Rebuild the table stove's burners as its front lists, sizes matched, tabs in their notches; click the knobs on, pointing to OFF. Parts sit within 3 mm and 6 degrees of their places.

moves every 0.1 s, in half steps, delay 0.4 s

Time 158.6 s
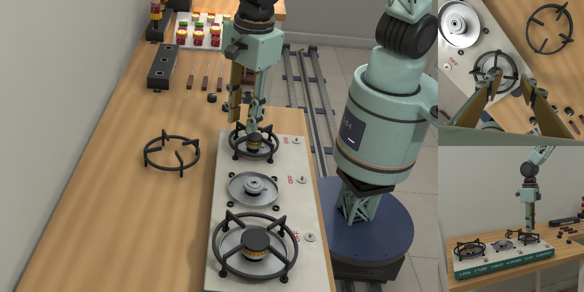C536 R526654492500600500433500574051e592486542

R488444459461536526500
R475446429461534528500
R469464404469524523500
R465476390477512519500
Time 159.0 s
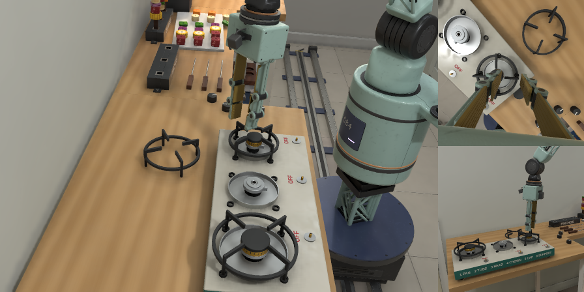C536 R526650491493599489442505581051e598481549

R462490378483504513500
R466490376483502513500
R470490378483502513500
R474490381483504513500
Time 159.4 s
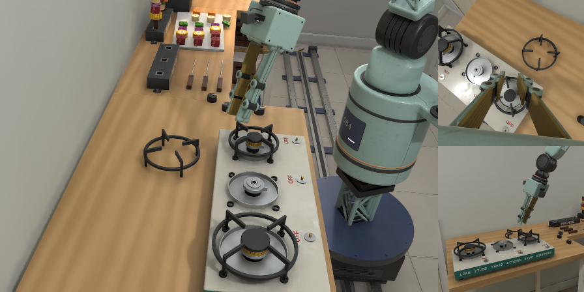C536 R522640478471590469460518590030e609476554

R478486377483504511500
R486486375483506511500
R496486374483508513500
R508490374481510515500
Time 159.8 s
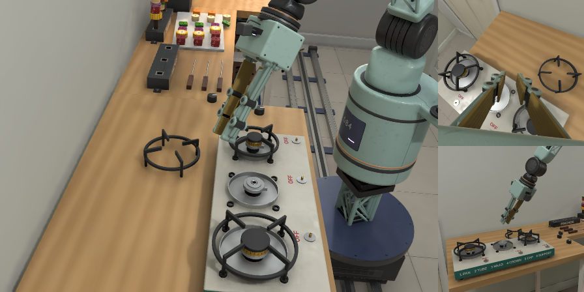C536 R514639455462584461461524589030e604481542

R532498383481512515500
R555502396481516517500
R576506418481518519500
R587508436483520519500
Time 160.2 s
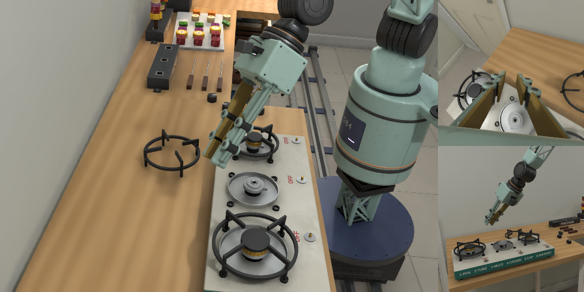C536 R510638431454576454463530588030e602487529

R596506463485522521500
R601504487489522521500
R604500509493522522500
R603500529497524524500
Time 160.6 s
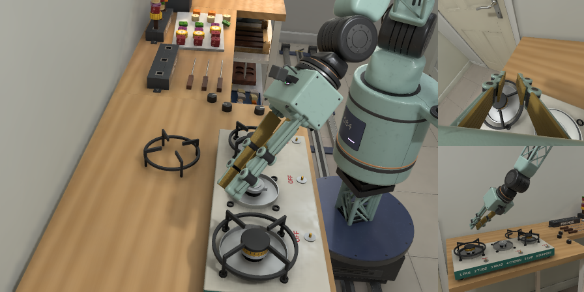C536 R520639410441565452470537588030e609492514

R604502545501524526500
R605504565505524526500
R602502581509522526500
R594504591513520527500
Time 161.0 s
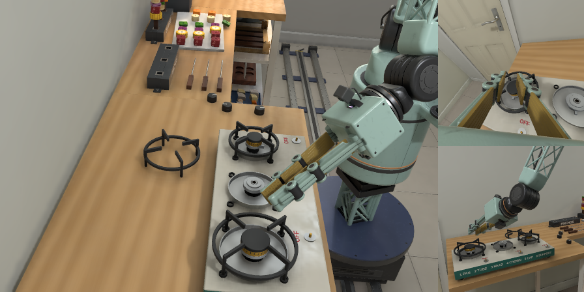C536 R541639407425551458479541589030e624495501

R584506592515518529500
R576516588519516529500
R564536579523514527500
R545560560525514523500
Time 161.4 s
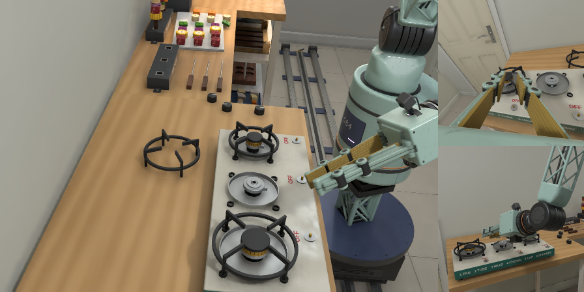C536 R563639420412537470485537592030e643499491

R532580542525512519500
R517596521521510515500
R508600508518508511500
R500592502516508507500
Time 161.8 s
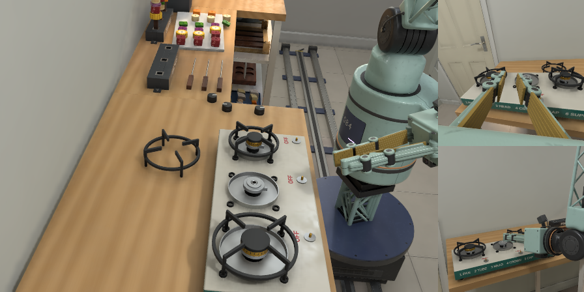C536 R579642438404522481486523596030e659508480

R500572502512506505500
R500550500508502500500
R500532500504500500500
R500516502502500498500
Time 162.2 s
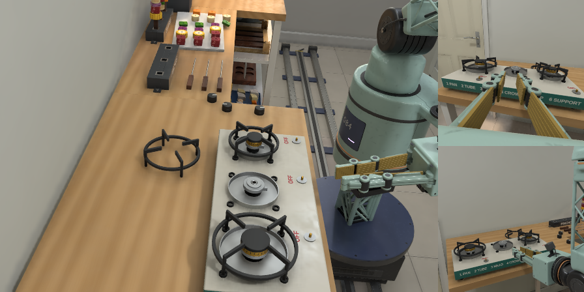C536 R583660444401513489490507599030e666532459

hold
hold
hold
R500484500502498496500
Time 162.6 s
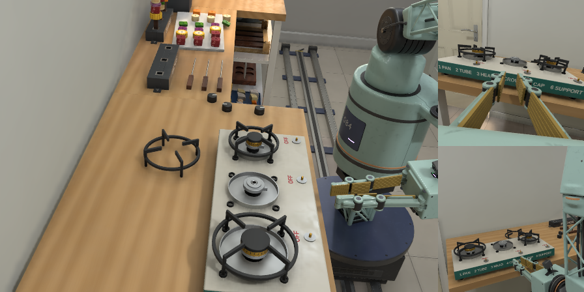C536 R584672444401509492492500600030e667546450

R500466500502494492500
R498446500503490486500
R494438498503488482500
R482432493503488480497
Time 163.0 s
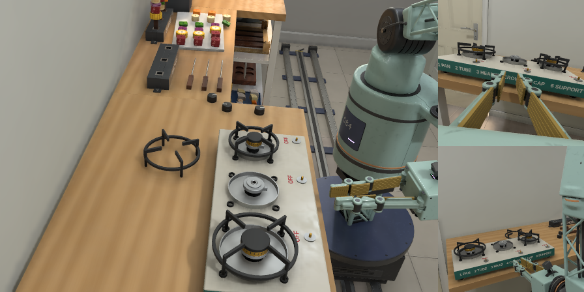C536 R584673444401510492492500600030e667546450

R467438486505488478500
R453442484505488478500
R433456479505486478500
R411472470505486478500
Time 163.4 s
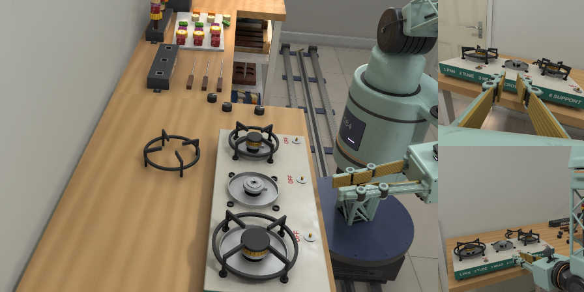C536 R583663444403519486486499599030e665529461

R391490471509488480500
R387496481511488484500
R384500496511486484500
R385500513513486487500
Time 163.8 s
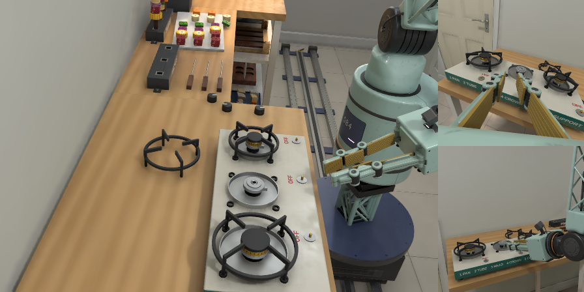C536 R573651441408534479477498597030e651506482

R387500529515486487500
R392502541515486489500
R393500555515486489500
R399502563515486489500
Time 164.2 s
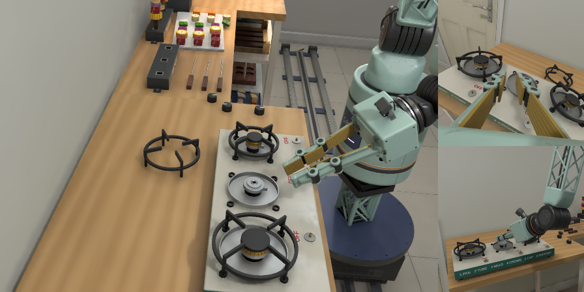C536 R550650436415547476469493595027e631498495

R400502573516486491500
R406502580516486491500
R410502586516488491500
R415500594516488493500
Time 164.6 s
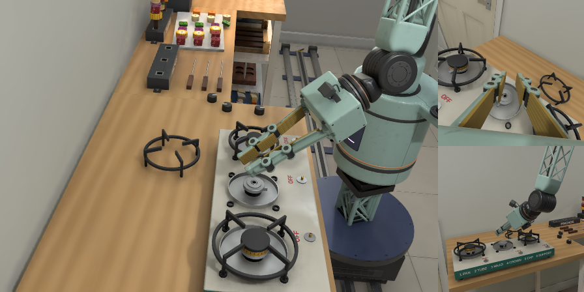C536 R527649444422557474459486590027e614493509

R421500600518488493500
R429500609518488493500
R437498613518488491500
R444502617518488491500
